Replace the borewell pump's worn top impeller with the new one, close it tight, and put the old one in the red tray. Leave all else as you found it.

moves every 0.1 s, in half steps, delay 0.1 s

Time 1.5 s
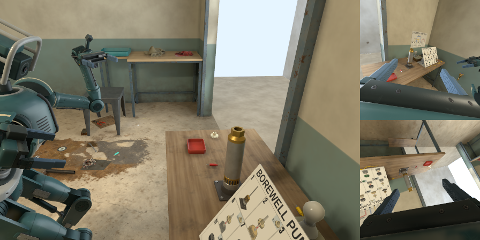C526 R420582378566550556444483581110e341615332 L418551506575506434434504425110e378621559

hold
R500496500 L500496500
R500488500e500488500 L500488500e500488500
R500478500e499476502 L500478500e500478500
R500466500e497466501 L500466500e498466499
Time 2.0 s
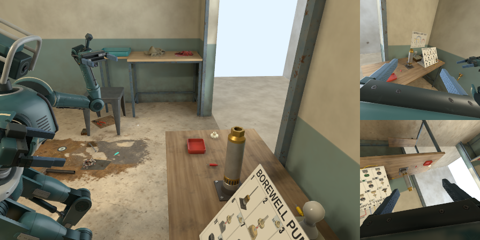C526 R420580378566550556444483581110e341612331 L418549506575506434434504425110e378619559

R500458500e500458500 L500458500e500458500
R500448500e505450498 L500448500e504446501
R500446500e506448496 L500446500e504444501
R500450500e503452499 L500450500e502450501
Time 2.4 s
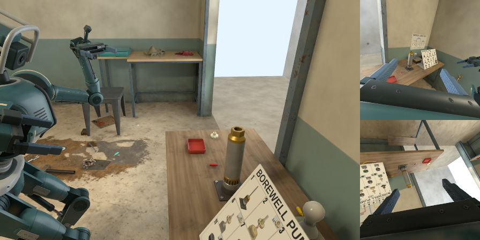C526 R420571378566550556444483581110e341605331 L418540506575506434434504425110e379611559

R500454500e500454500 L500454500e500454500
R500454500e500456500 L500454500e500454500
R500454500e500454500 L500454500e500454500
R500456500e500456500 L500456500e500456500
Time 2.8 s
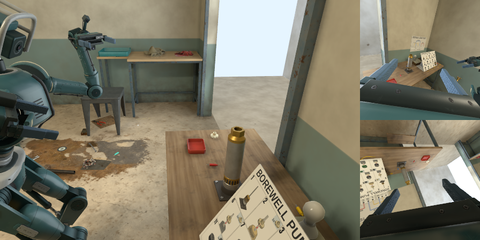C526 R420561378566550556444483581110e342595331 L418530506575506434434504425110e379601559

R500460500e497458501 L500460500e498460499
R500456500e500456500 L500456500e500456500
R500458500e499458502 L500458500e500458500
R500456500e500456500 L500456500e500456500
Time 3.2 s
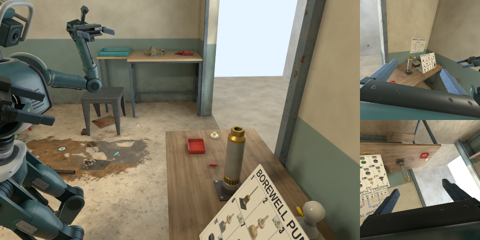C526 R420551378566550556444483581110e342586331 L418520506575506434434504425110e379592559

R500458500e497458501 L500458500e500458500
R500456500e500456500 L500456500e500456500
R500456500e500458500 L500458500e500458500
R500458500e500458500 L500458500e500458500
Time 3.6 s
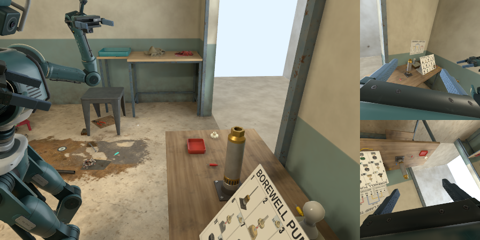C526 R420542378566550556444483581110e342576331 L418511506575506434434504425110e379583559

R500460500e500460500 L500460500e500460500
R500464500e497464501 L500464500e498464499
R500472500e492470506 L500472500e494474498
R500486500e492482506 L500486500
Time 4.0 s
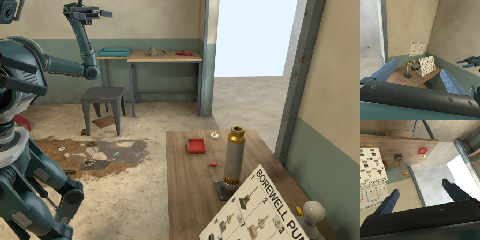C526 R420534378566550556444483581110e342568331 L418503506575506434434504425110e379574559

hold
hold
hold
hold
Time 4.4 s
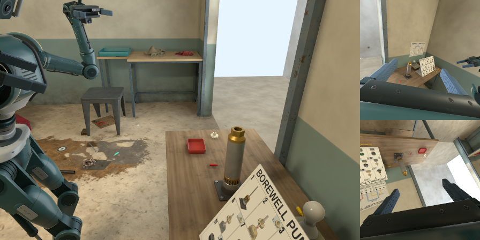C526 R420533378566550556444483581110e341566332 L418502506575506434434504425110e378573559

hold
L500498500 B505498498
B513494494
B523488489
B532483484
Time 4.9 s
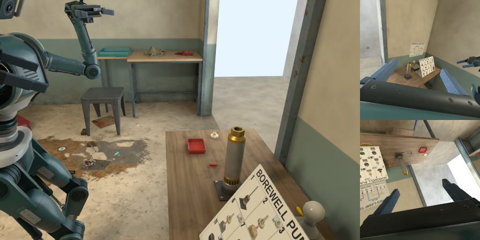C526 R422533377567549556445483582110e342566331 L421502505574506433433504426110e381572558

B541479480
B548476477
B554473474
B558470471
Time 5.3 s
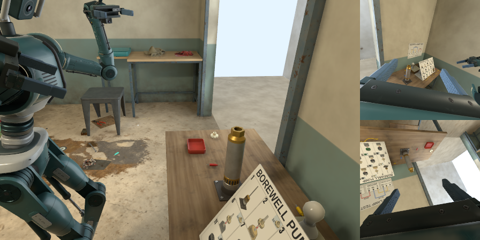C526 R440533367571550551451483585110e357566327 L448502496569506428428504431110e413572551

B560469470
B562468470
B561468470
B560469470
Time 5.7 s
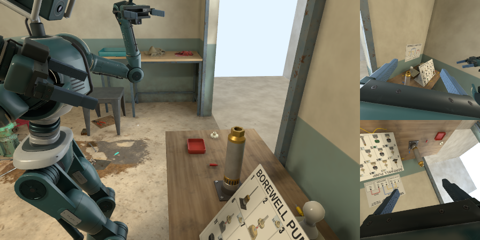C526 R458533356574550545457483589110e371566323 L477502483564506423423504436110e441572542

B557471472
B552473474
B546476477
B539480481
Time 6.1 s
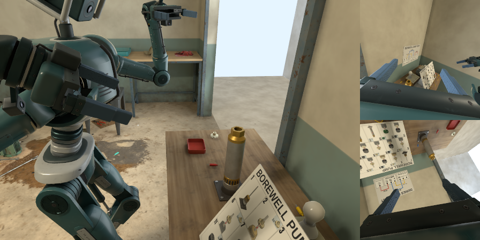C526 R476533342578550539465483592110e387566316 L505502467557506418418504443110e475572529

B531485485
B522489489
B512494494
hold
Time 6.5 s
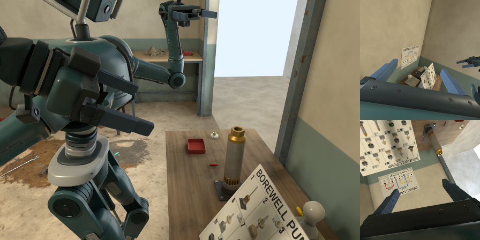C526 R485533334579550536469483593110e395566312 L519502458554506416416504446110e494572520

hold
hold
hold
hold
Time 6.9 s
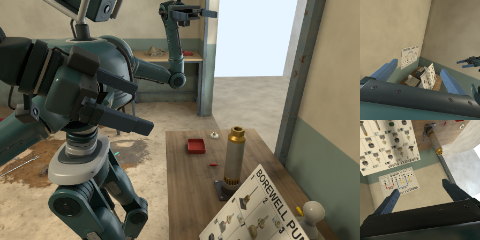C526 R485533334579550536469483593110e396566312 L518502458554506416416504446110e495572519

R508494503501498503460 L501510498502500501465
R518486509502498505460 L501526496503500503500
R538474518504496508460 L507550492505498504500
R556462528507494511461 L512572489508498507500
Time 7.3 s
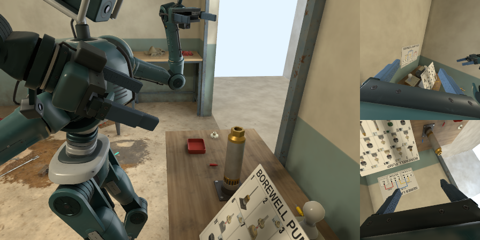C526 R487531335577551537468481593097e398563309 L519506457554508416416503446095e494574519

R572454542509494518500 L515596486511498510500e463564498
R582452556509496522500 L517610483513498511500e453572494
R586458568510498525500 L515620480513498511500e445572493
R584466576510500527500 L515620482515498512500e439566498
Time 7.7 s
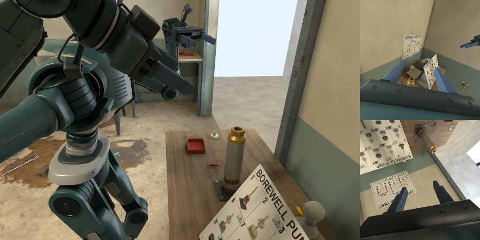C526 R503522345568559544468471590063e417547298 L522526454555518418417503445075e486587519

R581476583509504529500 L517620483515498512500e437560497
R577484588508508530500 L517618483515498512500e437554497
R573496593508510532500 L515622482515498512500e437550497
R570506597507514534500e638462555 L515620482515498512500e440542496
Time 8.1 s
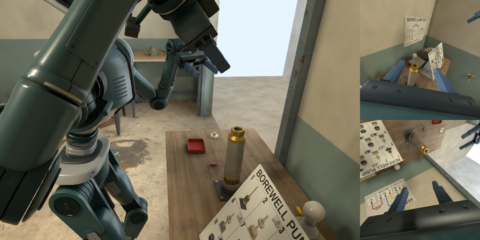C526 R522517364554570546481457588063e462536300 L526555450554533422417502444075e470602518

R565520599505518535500 L515620482514498514500e443536495
R559530597503520535500 L515620482512496513500e447530494
R555542596500524536500 L516620484513496511500e450528493
R550552592498528535500 L514614484513498511500e459522490
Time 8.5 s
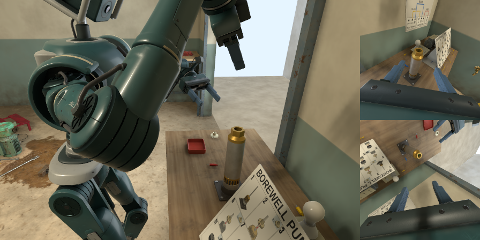C526 R534522382542580542502452588063e481530310 L529577446552544427418500442075e461608518

R545564588496530537500 L514602486513498511500
R541574582494532536500 L510584489512498508500
R534582578493536533500 L507558492507498505500
R530588572491540531500 L504536495503498503500
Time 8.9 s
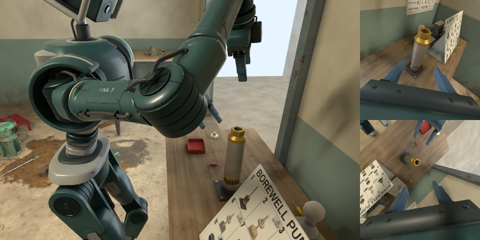C526 R545538402525592530538462584063e500527330 L532598443550554432419500441075e453612516

R524596566488540530500 L501516498
R518602557486542529500 L500506500502500501500
R513608547482544528500
R508608539481544525500
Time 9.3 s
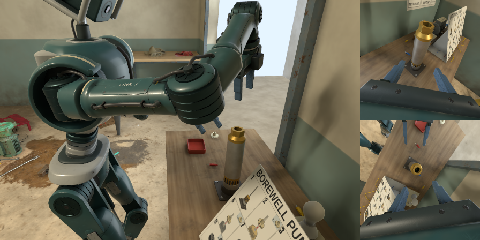C526 R549557413513598517565479573063e507529341 L532601443550555433419500441075e452612515

R502600530481538519500 L500498500
R499584521485532514500
R498560512488524509500
R498536506494514506500
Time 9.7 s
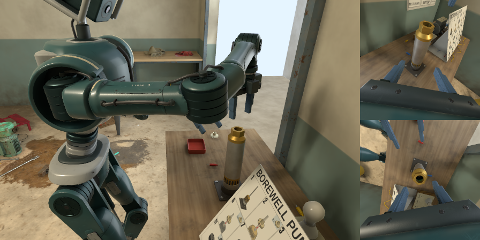C526 R549578419501600502585498553063e512536354 L532600443550555433419500441075e453612516

R499516502497506503500
hold
hold
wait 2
R500508500500498500496
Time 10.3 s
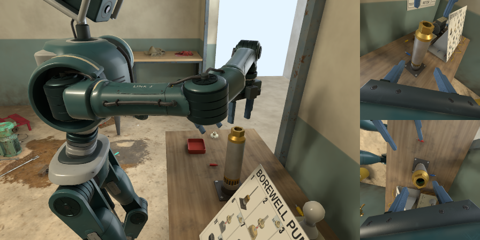C526 R549580420500600500586500551063e513537355 L532600443550555433419500441075e453612516

R499518502500496500500
R501530503500492500500
R502538501500492500500
R500540500500494500500
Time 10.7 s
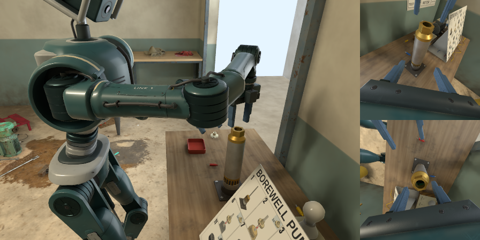C526 R549584420500600500584500554059e513539355 L532600443550555433419500441075e453612516

R500536500
R500530500
R500522500
R500512500
